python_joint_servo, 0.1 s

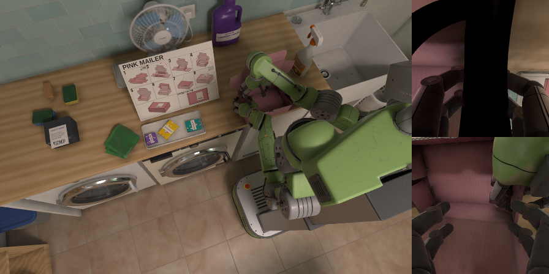R joints -42 13 77 20 48 -149 10, 476 93 1022, 9 -19 -98, 3 98 -19, 84, tips 19 -50 147, 18 50 146, -18 50 147, -18 -50 146. L joints -11 -53 55 101 8 -60 -63, 485 152 935, 79 -3 -62, 4 100 0, 5, tips 18 12 143, 18 -9 143, -18 -9 142, -18 12 143. Torso joints 740. Base. Camera -34 549 2021, 34 -14 -93, -34 -94 2
right.servo_j([-0.735, 0.221, 1.350, 0.348, 0.839, -2.597, 0.167])
right.gripper.move(0.084)
right.move_thumb(0.019, -0.050, 0.147)
right.move_index(0.018, 0.050, 0.146)
right.move_middle(-0.018, 0.050, 0.147)
right.move_ring(-0.018, -0.050, 0.146)
left.servo_j([-0.187, -0.933, 0.964, 1.760, 0.134, -1.047, -1.103])
left.gripper.move(0.005)
left.move_thumb(0.018, 0.012, 0.143)
left.move_index(0.018, -0.009, 0.143)
left.move_middle(-0.018, -0.009, 0.142)
left.move_ring(-0.018, 0.012, 0.143)
torso.move(0.740)
base.move(0.000, 0.000, 0.000)

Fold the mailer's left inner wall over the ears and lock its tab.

right.servo_j([-0.746, 0.233, 1.285, 0.381, 0.795, -2.547, 0.141])
right.gripper.move(0.083)
right.move_index(0.018, 0.050, 0.147)
left.servo_j([-0.189, -0.928, 0.922, 1.750, 0.093, -0.970, -1.110])
left.gripper.move(0.000)
left.move_thumb(0.019, 0.008, 0.142)
left.move_index(0.018, -0.003, 0.140)
left.move_middle(-0.018, -0.002, 0.139)
left.move_ring(-0.018, 0.001, 0.139)
torso.move(0.739)
